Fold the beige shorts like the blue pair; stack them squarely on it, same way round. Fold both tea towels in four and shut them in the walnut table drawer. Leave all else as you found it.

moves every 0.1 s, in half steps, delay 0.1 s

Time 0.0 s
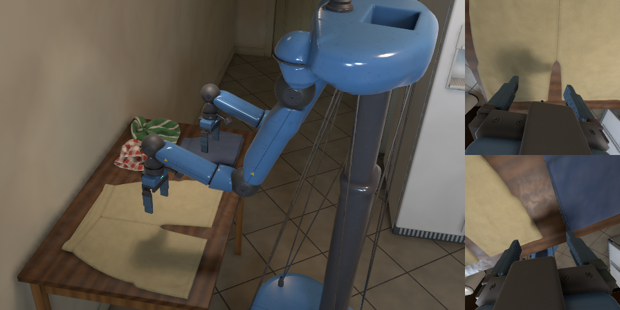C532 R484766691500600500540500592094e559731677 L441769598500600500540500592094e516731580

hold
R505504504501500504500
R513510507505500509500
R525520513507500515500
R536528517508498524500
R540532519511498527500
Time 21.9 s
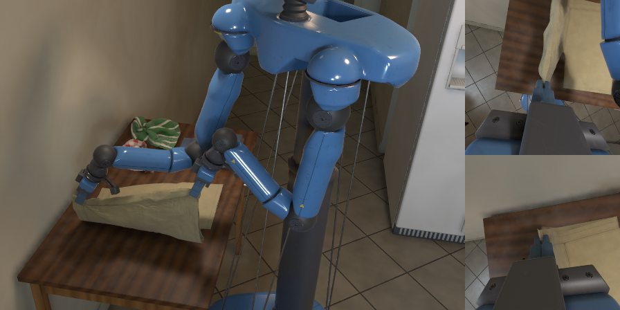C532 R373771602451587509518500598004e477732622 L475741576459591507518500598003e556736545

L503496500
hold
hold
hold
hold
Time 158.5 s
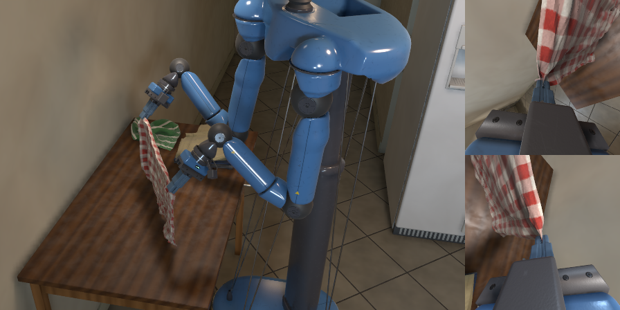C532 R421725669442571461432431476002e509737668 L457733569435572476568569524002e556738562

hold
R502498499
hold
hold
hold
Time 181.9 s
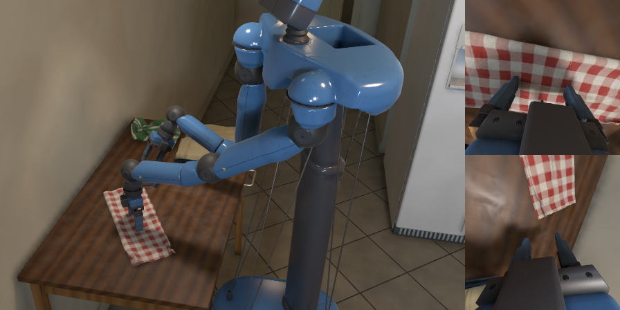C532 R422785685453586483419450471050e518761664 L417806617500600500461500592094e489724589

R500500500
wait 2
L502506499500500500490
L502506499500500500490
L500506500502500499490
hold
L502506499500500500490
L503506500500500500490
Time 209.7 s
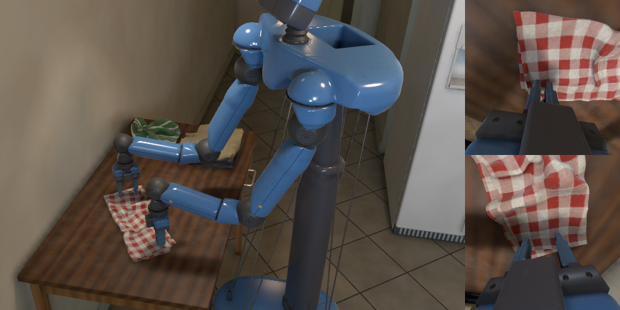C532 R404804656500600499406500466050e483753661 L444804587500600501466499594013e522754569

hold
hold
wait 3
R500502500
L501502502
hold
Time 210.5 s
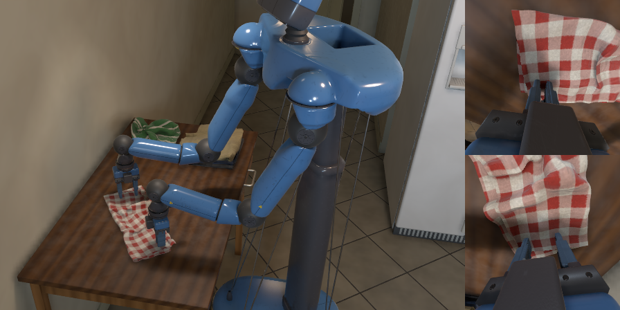C532 R404805656500600499406500466050e483753661 L444805587500600501466499594013e522754569

R500500500
R501502502
L500500500
hold
hold
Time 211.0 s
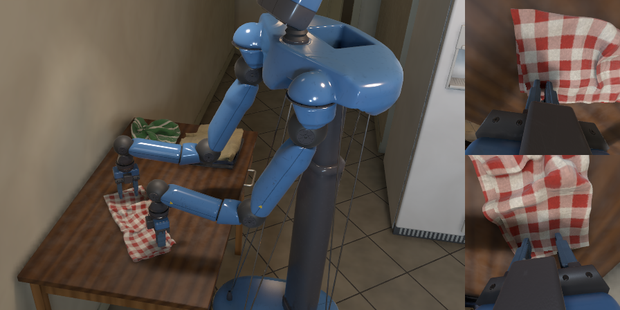C532 R404805656500600499406500466050e484753661 L444805587500600501466499594013e522754569

L500500500
R502500499
R502502499 L502502499
R500504500
hold
L500500500
R500502500
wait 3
L500502500
hold
hold
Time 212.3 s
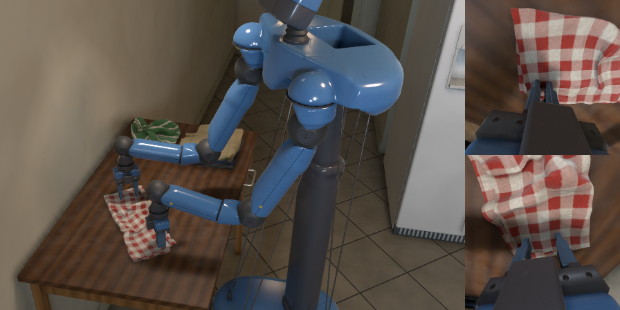C532 R404806656500600499406500466050e484753661 L444806587500600501466499594013e522754569

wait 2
R498502501 L499502498
R498502504 L499502496
R497502510 L499502493
R498502514 L500502487
R498502517 L502502486
R496504518 L500502487
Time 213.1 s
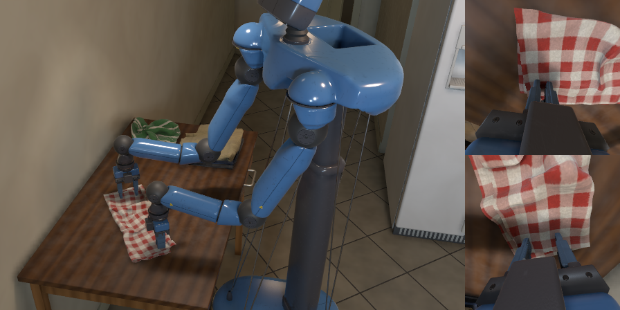C532 R404806658500600499406500466050e483753662 L444806585500600501466499594012e522754569

R496504518 L499502486
R498502517 L501504484
R498502517 L501504484
R496504518 L501502484
R496504518 L501502484
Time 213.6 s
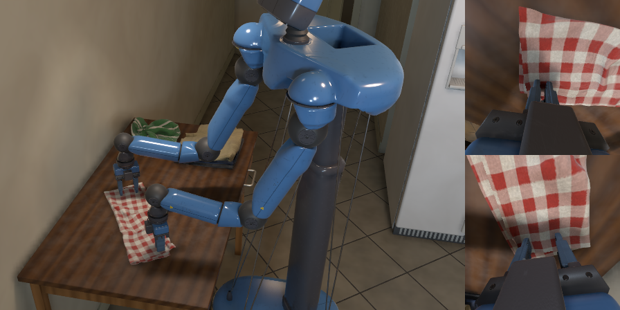C532 R403806663500600499406500466050e483753663 L444806582500600501466499594012e523754568

R498504517 L502504486
R497504515 L500504487
R497504512 L500502490
R497504510 L499502493
hold
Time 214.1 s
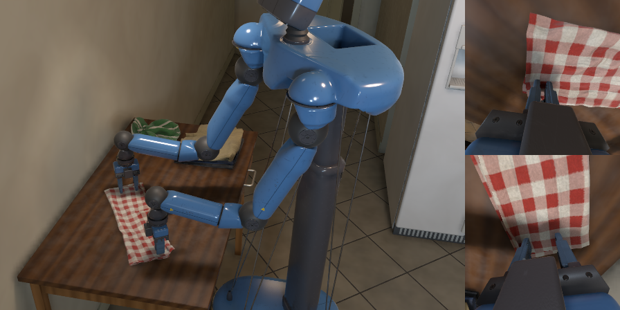C532 R402806666500600499406500466050e482753664 L444806579500600501466499594012e523754567

R500504503
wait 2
R500492503 L500492500
R500480503 L500480500
R498466501 L500466500
R502456499500500503500 L500456500498500501500
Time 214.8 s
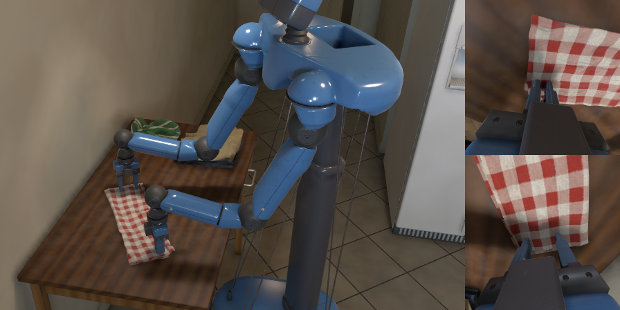C532 R402804667500600499406500466050e482753664 L444804578500600501466499594013e523754566

R504454495498500507500 L497452502496500505500
R507456492497500510500 L493454508496500508500
R511458491497500512500 L490456513496500508500
R514462489496500511500 L485458517495500509500
R514470489496500508500 L487466515496502508500
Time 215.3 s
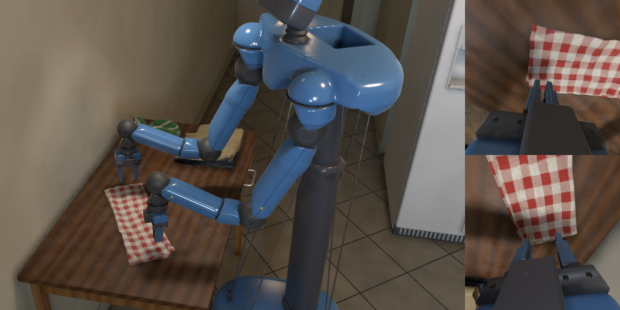C532 R404792665492600498406492467050e485754664 L443791580495600498466500594013e522754568

R514480492498500507500 L489474511
R506490495 L495488506498500501500
R502498499
R500500500500500500500 L500500500
hold
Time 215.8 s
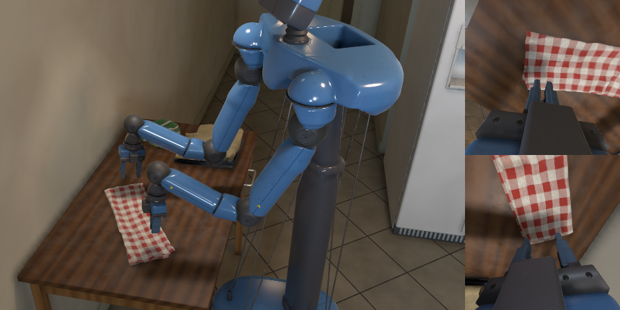C532 R406787663487599496407487467050e489755664 L441786583491599496467501594013e520753569

R502500499498500501500 L502500499501500502540
R503498488498500507500 L505496491500500503540
R503494475495500514500 L510492480498500504540
R505488458492500522500 L515486471498500507540
R508486445489500529500 L517482464498500507540
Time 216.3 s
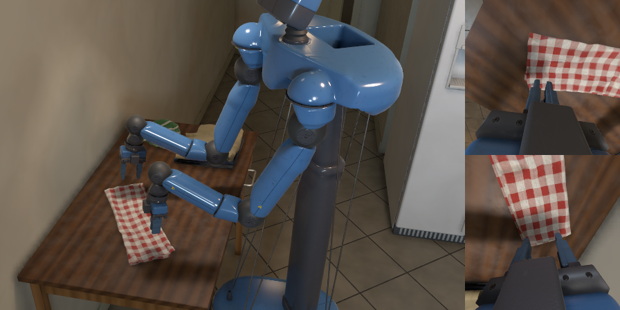C532 R406786661482598494408481467050e492757663 L441785580489599495467501594013e522754568

R507484441489500531500 L519482460498500507540
R507484441487498533500 L519482460497500510540
R507484441486498531500 L519484460497500510540
R509484443488500530500 L519482460496500508540
R509484443489500531500 L518482461496500508536
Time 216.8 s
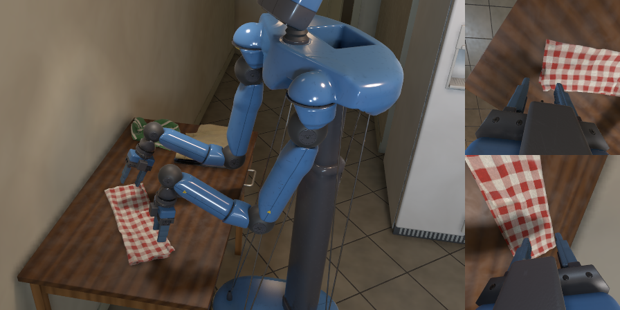C532 R408782644455588484418452470050e509760662 L446780569481598494467500594058e529757565

R509484443489500531500 L519482460496500508500
R509482443488500530500 L519482460496500508500
R508482445488500530500 L518482461496498508500
R508486455490500526500 L514486469498498507500
R507490469494500518500 L511490479498500504500
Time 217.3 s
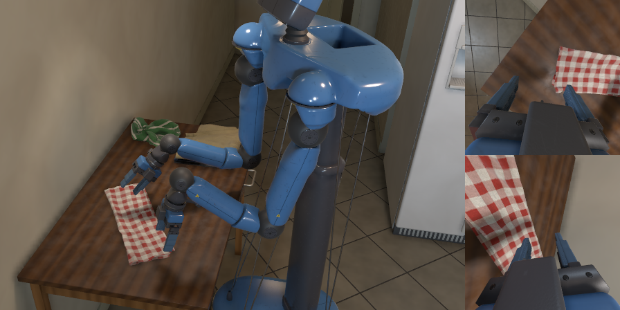C532 R410778630433571476434429476050e524761664 L451775559473596491467500594094e536759562

R503494485496498508500 L504494489
R499498496
R498500501498500501500 L500502500500500500500
R500500500 L500500500
hold
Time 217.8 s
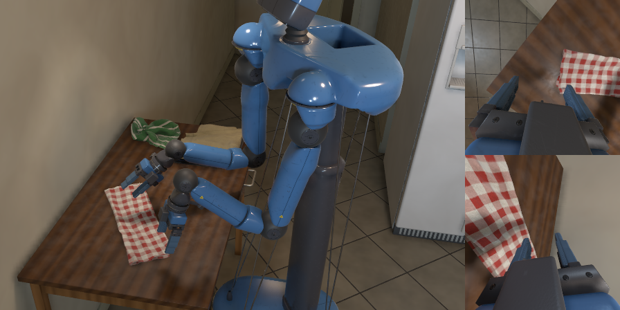C532 R411776624426561473442421479050e528761666 L453774555471595490466500594094e538759561

hold
B496500498
B489499494
B480499489
R505496504 B473498484
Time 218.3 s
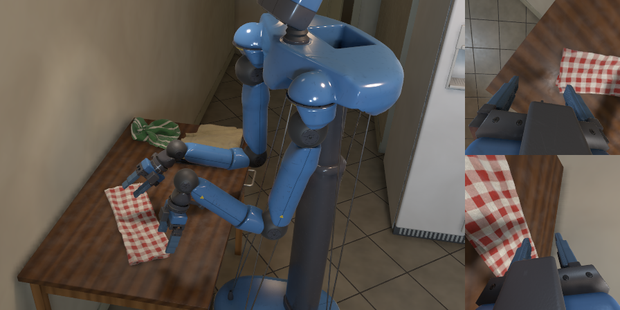C532 R412777626426561474442421480050e530761667 L453774556471595490467500594094e540759562

B466498480
B459498476
B453498473
B448498470
B443498467
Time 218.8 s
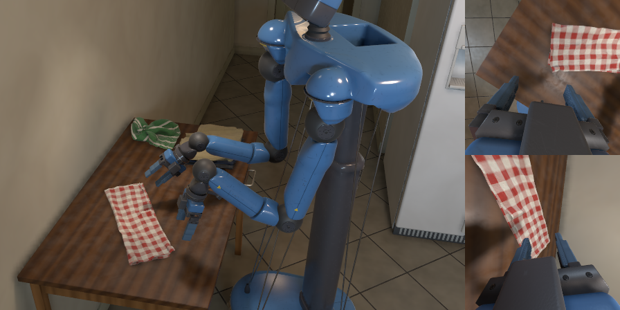C532 R433776646424561480441421485050e553761676 L468774573470595492475500597094e554759572

B439498464
B436497462
B433497461
B431498460
B431498460
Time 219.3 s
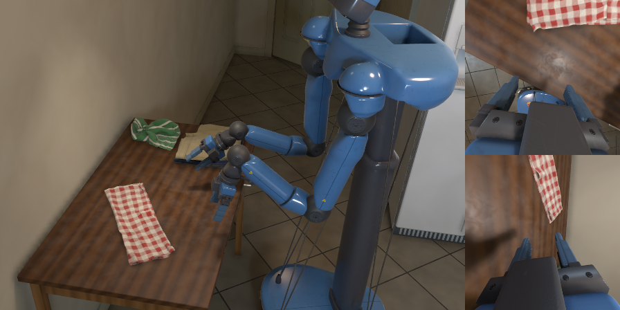C532 R471776675421561491439421493050e594761688 L495774598469595497489500599094e580759584

B432498460
B433498461
B435498462
B438497463
B441497465
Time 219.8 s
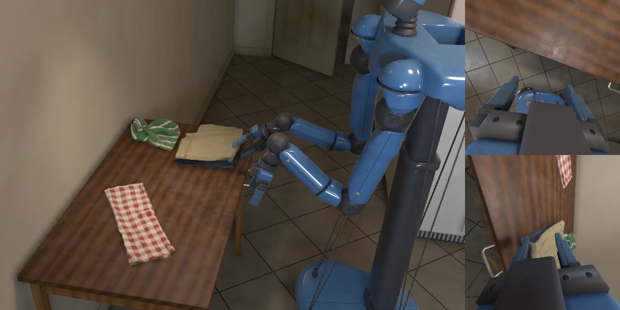C532 R516776700421561503439421503050e640761694 L529773620469595501504500600094e610759594

B446498468
B451498472
B457498475
B464498479
B471498483
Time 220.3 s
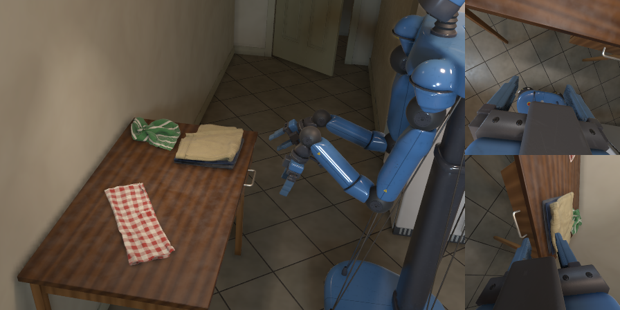C532 R554776714422561513440421510050e676761694 L557773634469595505516500599094e635759598

B478499487
B485499491
B493499496
hold
hold
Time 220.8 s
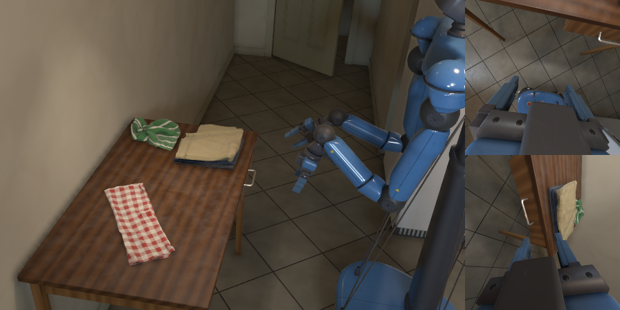C532 R569776719422561516440421513050e689761693 L568773638469595507521500598094e644759599

R497504500 L497504500
R500512500e500512500 L500512500e500512500
R503526500e500530500 L503526500e500530500
R503540500e502540499 L503540500e502540499
R500548500e503540500 L500548500e503542498
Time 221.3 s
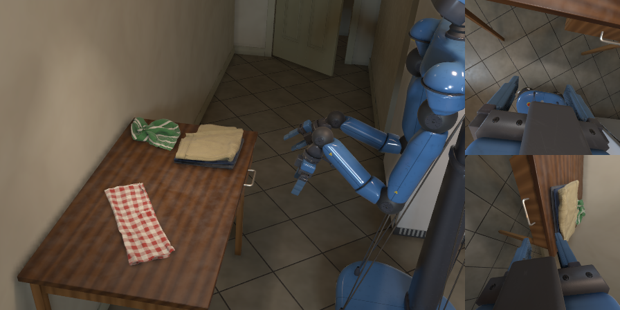C532 R568780719423561516440421513050e689764693 L567777638470595507521500598094e644762599

R500548500e503540500 L498548501e503540498
R500542500e500540500 L500540500e502540499
R500532500e498540501 L502532499e498540501
R500520500e496536501 L500520500e492534503
hold
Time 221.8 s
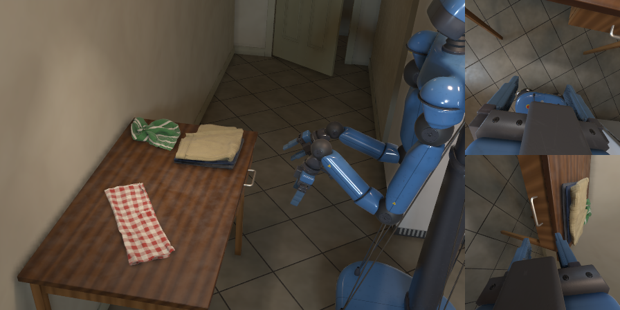C532 R568792719423561516440421513050e689775693 L567789638470595507521500598094e644774598

L500500500
hold
hold
hold
R490514500500500503500
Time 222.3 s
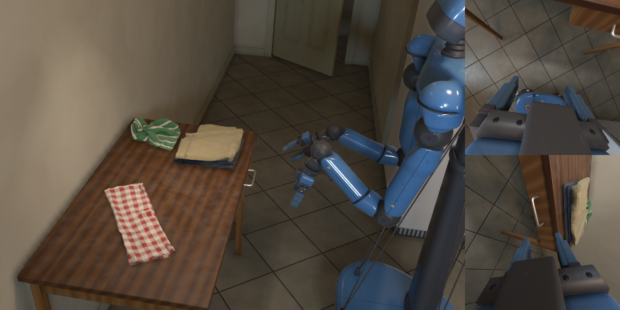C532 R568793719422561516440421513050e689777693 L567790638470595507521500598094e643776599

R476530501501500504500
R458548502502498509500
R448560502503498510500
R446564502503498510500
R446564502501498512500
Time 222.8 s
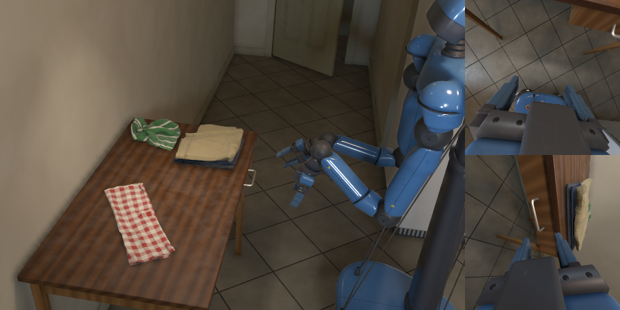C532 R560803719419556516445417511050e685778694 L567790638470595507521500598094e643776599

R447566503501498512500
R448562502503498510500
R458550502502500509500
R470536503499500506500
R486518501
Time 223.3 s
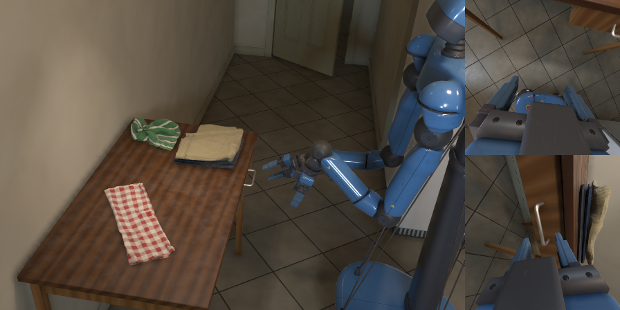C532 R545820720414548516453412509050e674777696 L567790638470595507521500598094e643776599

R497504500
hold
hold
hold
hold
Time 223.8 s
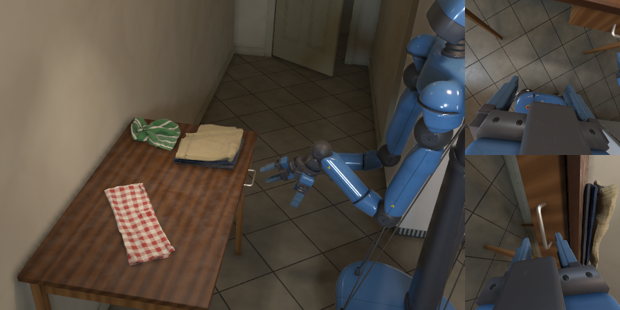C532 R544822720413547516454412509050e671777697 L567790638470595507521500598094e643776599

R491502502500500497485
R484504502500500490500
R477508503498500484500
R471514505498500481500
R469514506499500486500
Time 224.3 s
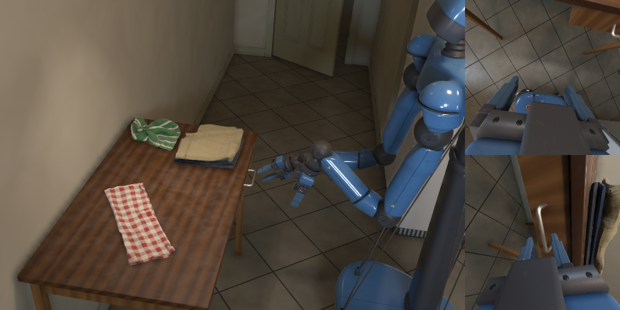C532 R539824721418555515446416510035e666776697 L567790638470595507521500598094e643776599

R469514506
R471518505
R474520505
R480518503
R487514503
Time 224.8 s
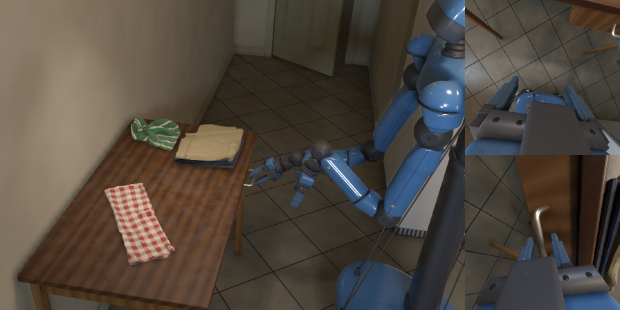C532 R531829723420558515443419510035e655773700 L567790638470595507521500598094e643776599

R493506501
hold
hold
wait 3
R501500502
hold
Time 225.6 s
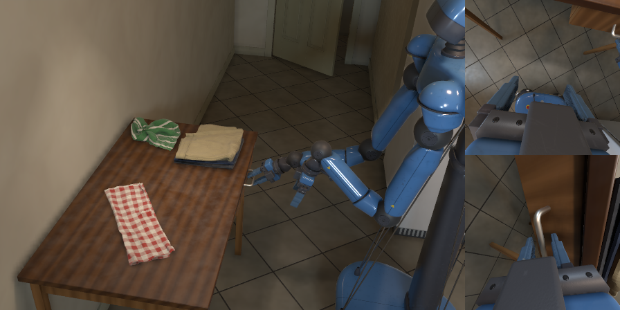C532 R530830723420558515443419510035e652773700 L567790638470595507521500598094e643776599

hold
hold
R502500499500500500465
hold
hold
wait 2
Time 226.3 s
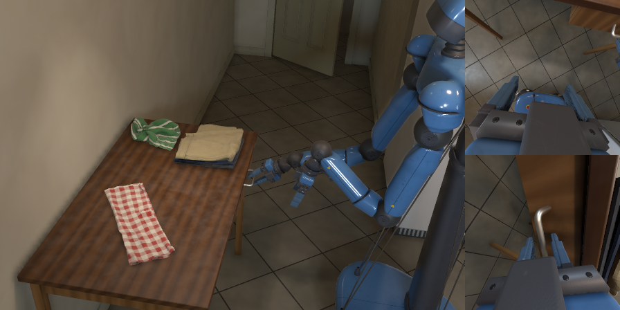C532 R530830723420558515443419510031e652773700 L567790638470595507521500598094e643776599

hold
hold
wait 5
R504502499
R512502499
R525502496
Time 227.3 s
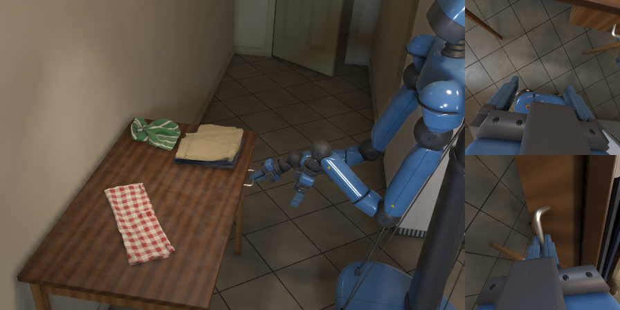C532 R530830723420558515443419510011e652773700 L567790638470595507521500598094e643776599

R538502493
R545502493
R547502492
R545502493
R544502494
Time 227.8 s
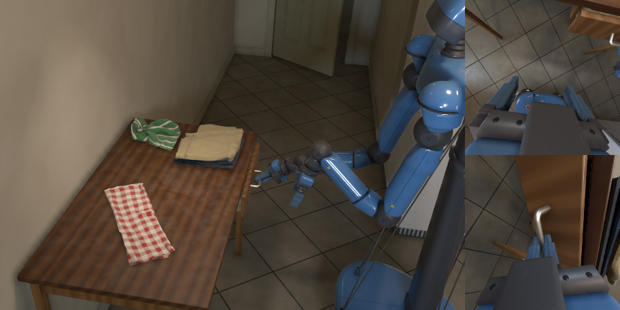C532 R538830721420558515443419510011e661775699 L567790638470595507521500598094e643776599

R544502494
R545502493
R545502493
R545502493
R544502494
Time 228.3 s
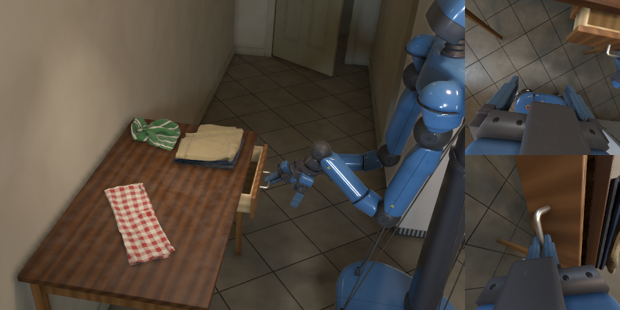C532 R548830719420558515443418510011e671777697 L567790638470595507521500598094e643776599

R544502494
R545502493
R546502494
R546502494
R545502496
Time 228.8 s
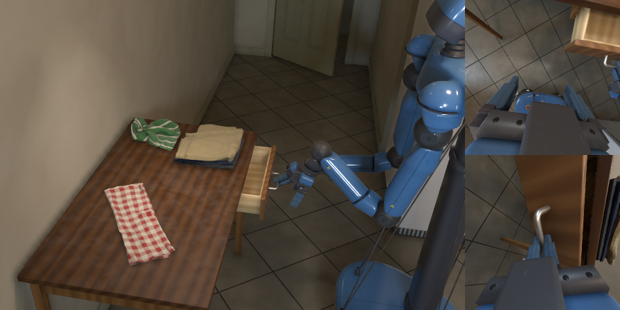C532 R558830717420558515443418510011e681778695 L567790638470595507521500598094e643776599

R544502494
R544502494
R546502494
R546502494
R540502496
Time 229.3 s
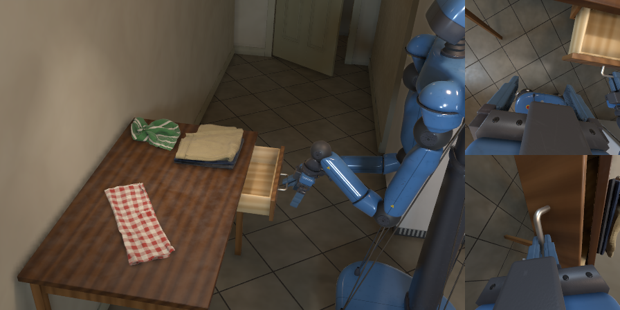C532 R568830716420558515443418510011e691777693 L567790638470595507521500598094e643776599

R533502497
R524502499
hold
hold
hold
R511502501
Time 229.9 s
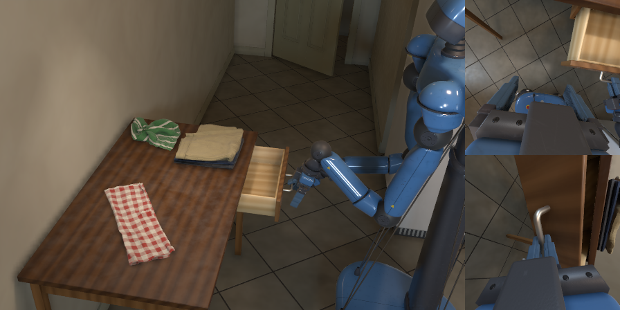C532 R573830715420558515443418510011e697776692 L567790638470595507521500598094e643776599

R516502501
R520502500
R520502500
R520500500
R520500500
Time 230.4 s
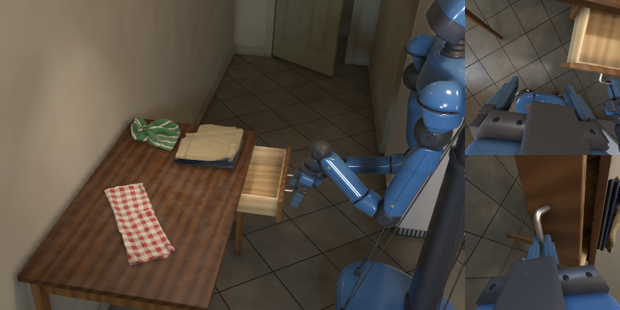C532 R575830714420558515443418510011e698776692 L567790638470595507521500598094e643776599

R520500500
R520500500
R520500500
R520500500
R520500500
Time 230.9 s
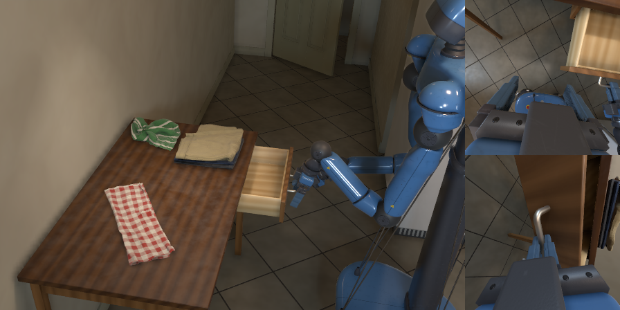C532 R578830714420558515443418510011e701775691 L567790638470595507521500598094e643776599

R520500500
R520500500
R521500501
R521500501
R520500500
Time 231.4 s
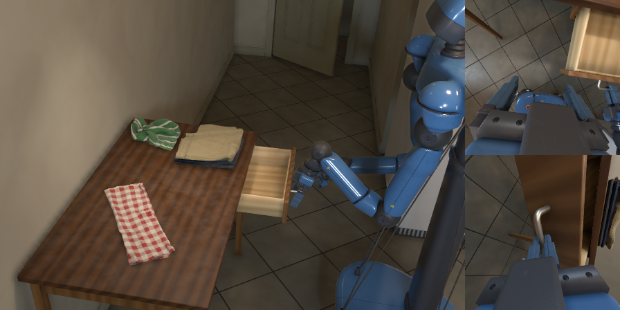C532 R581830713420558515443418510011e704775690 L567790638470595507521500598094e643776599

R520500500
R520500500
R520500500
R521500501
R521502501
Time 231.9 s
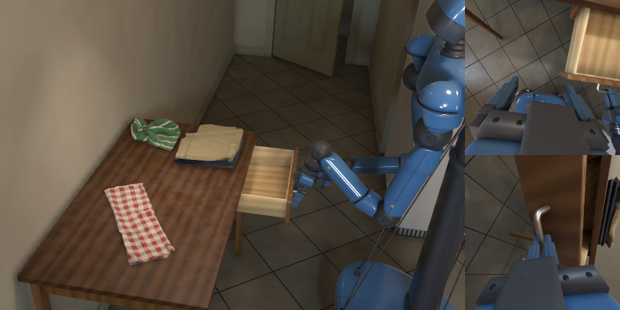C532 R584830713420558515443418510011e707774690 L567790638470595507521500598094e643776599

R520502500
R520500500
R521502501
R521502501
R520502500
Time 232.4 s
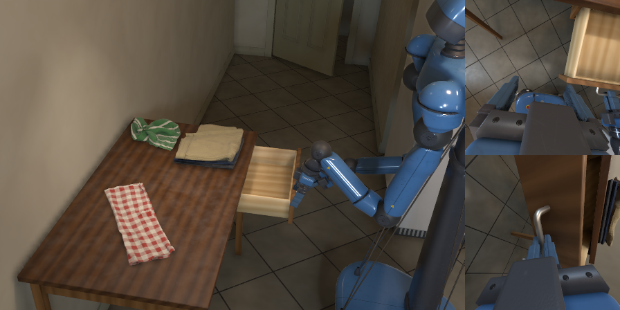C532 R588830712420558515443418510011e710773689 L567790638470595507521500598094e643776599

R520502500500500497500
R521502501
R521502501
R521502501
R521502501
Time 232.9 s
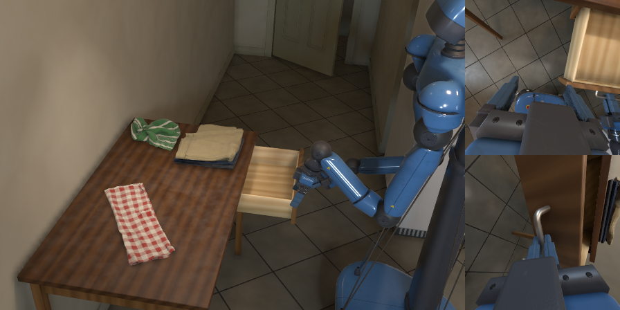C532 R591830711420558514443419510011e713772689 L567790638470595507521500598094e643776599

R521500501
R521500501
R520500500
R518500501
R520500502
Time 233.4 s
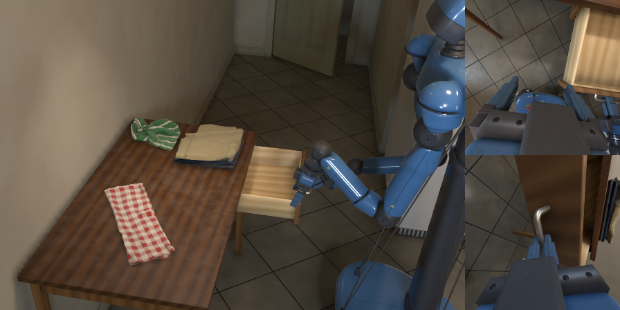C532 R594830711420558514443419510011e715771688 L567790638470595507521500598094e643776599

R521500501
R521500501
R521500501
R521500501
R520500502
